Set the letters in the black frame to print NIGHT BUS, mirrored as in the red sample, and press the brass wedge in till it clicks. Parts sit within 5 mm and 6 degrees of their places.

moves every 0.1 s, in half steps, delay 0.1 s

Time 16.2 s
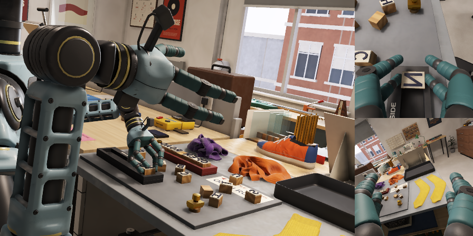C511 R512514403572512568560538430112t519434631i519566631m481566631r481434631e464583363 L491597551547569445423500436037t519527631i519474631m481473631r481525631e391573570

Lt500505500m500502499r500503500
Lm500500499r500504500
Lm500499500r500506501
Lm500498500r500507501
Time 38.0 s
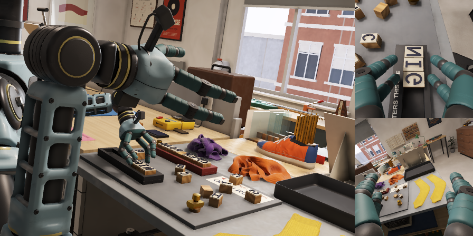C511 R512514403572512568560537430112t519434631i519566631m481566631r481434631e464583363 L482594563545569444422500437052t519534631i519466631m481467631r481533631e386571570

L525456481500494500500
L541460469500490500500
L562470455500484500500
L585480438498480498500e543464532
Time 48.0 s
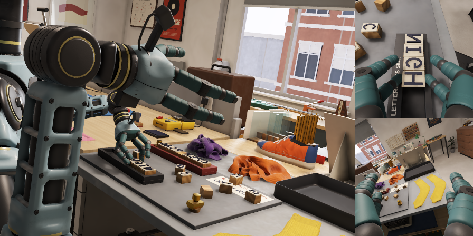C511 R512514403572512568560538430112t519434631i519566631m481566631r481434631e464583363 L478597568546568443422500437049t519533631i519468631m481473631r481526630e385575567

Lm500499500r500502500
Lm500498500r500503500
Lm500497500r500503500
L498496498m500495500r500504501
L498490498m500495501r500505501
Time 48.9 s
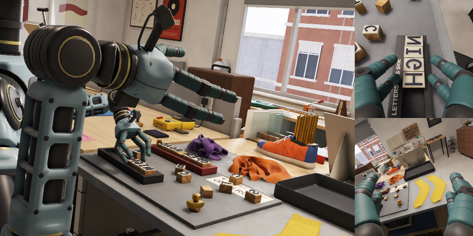C511 R512514403572512568560537430112t519434631i519566631m481566631r481434631e464583363 L478596568546568443422500437051t519534631i519466631m481467631r481533631e385574568

L519456494500482500500
L535460491502468502500
L554470487503452504500
L574480481505434505500
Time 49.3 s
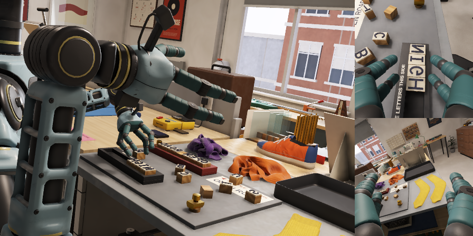C511 R512514403572512568560537430112t519434631i519566631m481566631r481434631e464583363 L481589567550569447428500431051t519534631i519466631m481466631r481534631e386573569

L587488478503424505500
L593492477503416505500
L597494476503414505500e550468535
L597496474503414505500e576458542
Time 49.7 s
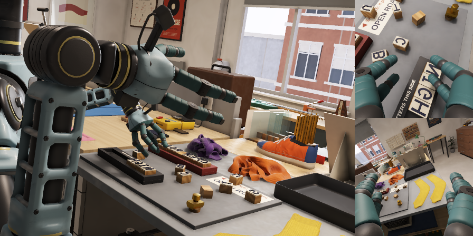C511 R512514403572512568560537430112t519434631i519566631m481566631r481434631e464583363 L494587565562573471459499409052t519534631i519466631m481466631r481534631e388571571

L595496477501414506500e603466536
L594498483501412506500e631500512
L595498487501410504500
L597496484501410504500
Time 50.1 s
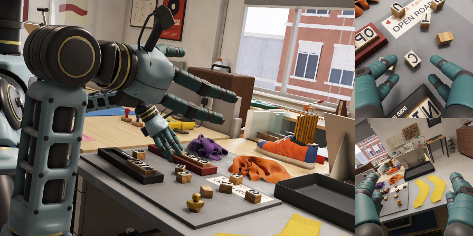C511 R512514403572512568560537429112t519434631i519566631m481566631r481434631e464583363 L508587562565576499499499400052t519534631i519466631m481466631r481534631e403566577

L598494478499412504500
L599492474497414507500
L598494472497414507500
L596496472497414507500
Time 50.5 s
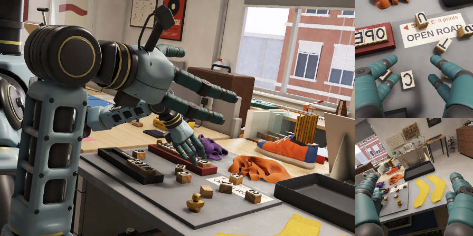C511 R512514403572512568560537429112t519434631i519566631m481566631r481434631e464583363 L526587561553579531552499415052t519534631i519466631m481466631r481534631e430574567

L593502475497412505500
L591510475495412505500e639440382
L583518477495420503500
L571524477496430503500
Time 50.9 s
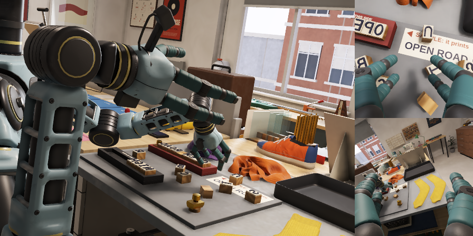C511 R512514402572512568560538429112t519434631i519566631m481566631r481434631e464583363 L539588558533582547583499444052t519534631i519466631m481466631r481534631e456570550

L554524483498446500500
L536524487498462500500
L519518492500476500500
L507512494
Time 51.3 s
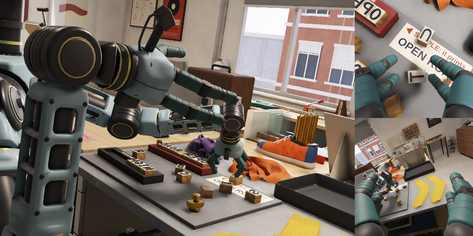C511 R512514402572512568560538430112t519434631i519566631m481566631r481434631e464583363 L551592555511584554598500481052t519534631i519466631m481466631r481534631e470558533

L500506498500496500500
L498502500
hold
hold
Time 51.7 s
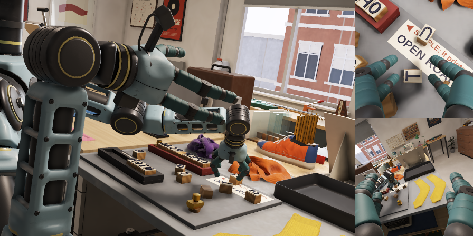C511 R512514402572512568560538430112t519434631i519566631m481566631r481434631e464583363 L552593554507584554599500486052t519534631i519466631m481466631r481534631e472554530

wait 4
L495500503
hold
hold
hold
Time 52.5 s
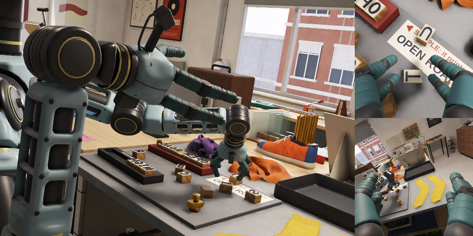C511 R512514402572512568560538430112t519434631i519566631m481566631r481434631e464583363 L552594555508584554599500486052t519534631i519466631m481466631r481534631e472554530

L496498501
hold
L496500501t500499500i500501500m500501500r500499500
L494506501t500495499i500508499m500508499r500492499
L495514503t500499500i500501500m500501500r500499500
L495528503t500493499i500511498m500511498r500489498e494516489
L495538503t500501501i500498501m500498501r500502501e497516486
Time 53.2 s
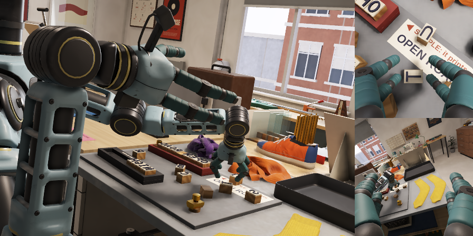C511 R512514402572512568560538430112t519434631i519566631m481566631r481434631e464583363 L552594555508584554599500486045t519531631i519470630m481470631r481530630e471555530

L496536501e497514484
L496524503i500495501m500495501r500505501e498508488
L496512503t500502500e497502495
Le499500496
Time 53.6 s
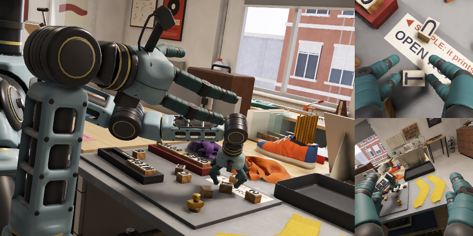C511 R512514402572512568560538430112t519434631i519566631m481566631r481434631e464583363 L552600555508584554599500486047t519531631i519469631m481469631r481531631e471558528

hold
hold
hold
L496500501t500495500i500505500m500505500r500495500
hold
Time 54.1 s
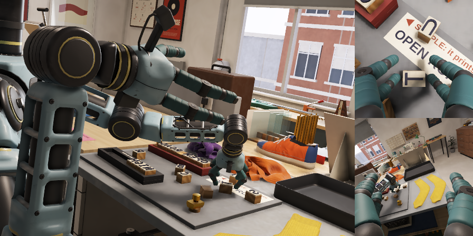C511 R512514402572512568560538430112t519434631i519566631m481566631r481434631e464583363 L552601555508584554599500486048t519532631i519468631m481468631r481532631e471558528

Lt500495500i500505500m500505500r500495500
L496498501t500495500i500505500m500505500r500495500
L496492501t500491498i500514497m500514497r500486497
L496484501t500482494i500528490m500528490r500472490
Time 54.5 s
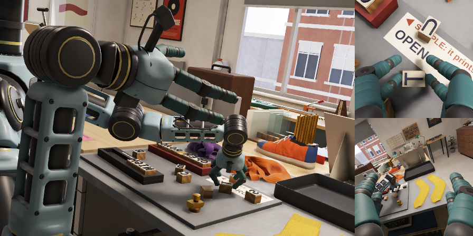C511 R512514402572512568560538430112t519434631i519566631m481566631r481434631e464583363 L552601555508584554599500486036t519526631i519474631m481473631r481527631e471558528

L496470501t500479491i500532485m500535484r500466484
L496458501t500505502i500492502m500501500r500499500
L490446502500506500500m500501500
L483442506500512500500t500514505i500479508
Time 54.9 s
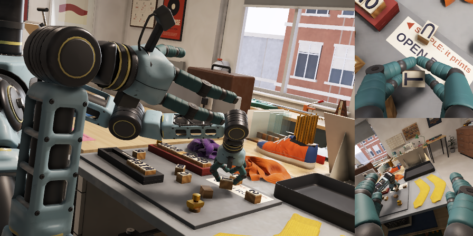C511 R512514402572512568560538430112t519434631i519566631m481566631r481434631e464583363 L552596555508584554599500485006t519514628i519492626m481474631r481526631e471557528

L467448511500526500500
L452458516500540502500m500503499r500497500
L431470522500556502500m500504499
L414480528501572504500r500496499
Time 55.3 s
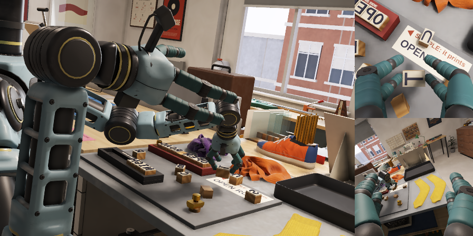C511 R512514402572512568560538430112t519434631i519566631m481566631r481434631e464583363 L549589556514584553597500474032t519524631i519476631m481473632r481527632e467563535

L402490528503580505500m500504499r500495499e388572602
L396494529505586505500m500505499
L395498527505588505500r500495499
L395500525505588505500r500494499
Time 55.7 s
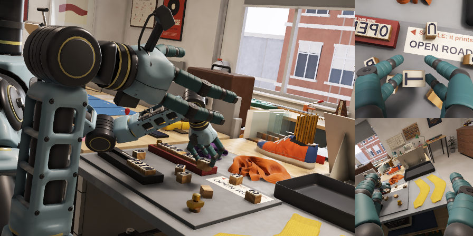C511 R512514402572512568560538430112t519434631i519566631m481566631r481434631e464583363 L533586561536584542574502433032t519524631i519476631m481474631r481527632e450576550

L395500523505588505500m500506499
L395498523505588503500r500493498
L395498523505588503500
L395496523504588501500m500507499
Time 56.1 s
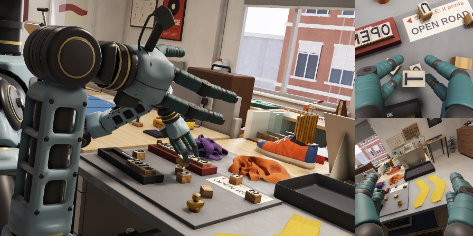C511 R512514403572512568560538430112t519434631i519566631m481566631r481434631e464583363 L517587564550583523534506406033t519524631i519476631m481474631r481526631e428580564

L393496524504588501500r500493498
L393494524504588501500
L393496524504586499500m500508498
L393496526504586499500r500492498
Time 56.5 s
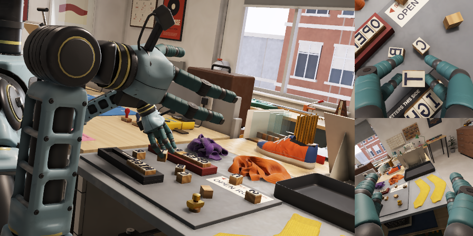C511 R512514403572512568560538430112t519434631i519566631m481566631r481434631e464583363 L500586568555584499486508401033t519524631i519476631m481474632r481526631e405578570

L391498526504586499500
L391500528504586499500m500509498
L403502524504578497500
L417506521502564498500r500491499
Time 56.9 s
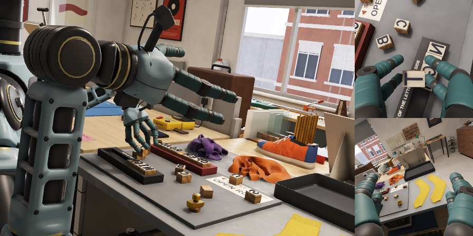C511 R512514403572512568560538430112t519434631i519566631m481566631r481434631e464583363 L483586571549584476443511419033t519524631i519476631m481474631r481526631e392578567

L440508514502548498500m500510498
L457510511500532500500e480490502
L477510507500518500500e483484506
L486508503r500490498e483482507
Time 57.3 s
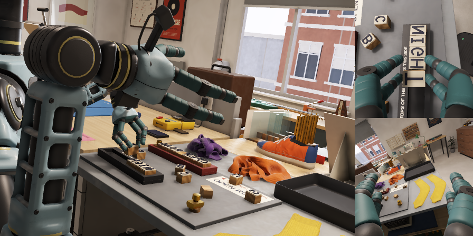C511 R512514403572512568560538430112t519434631i519566631m481566631r481434631e464583363 L473588573543583464424512437033t519524631i519476631m481474631r481526632e388578566

L494504501r500490497
Lm500510497r500489497
hold
Lm500511497
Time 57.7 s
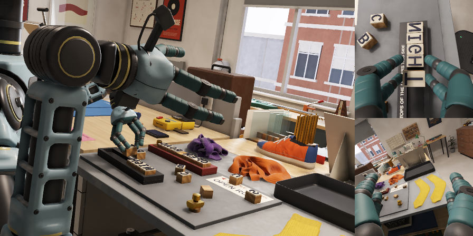C511 R512514403572512568560537430112t519434631i519566631m481566631r481434631e464583363 L472589574542583463422512438033t519524631i519476631m481474631r481526632e386576567

Lr500489497
hold
Lm500512497
Lr500488497
L499500496
Lr500488496
hold
Lm500513497
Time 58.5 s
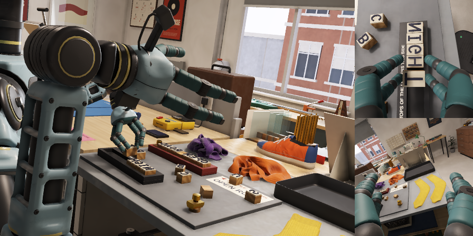C511 R512514403572512568560537430112t519434631i519566631m481566631r481434631e464583363 L472589573542583463422512438033t519524631i519476631m481474631r481526631e386576567

Lr500487496
hold
hold
L500504498m500514497r500487497
L500510498
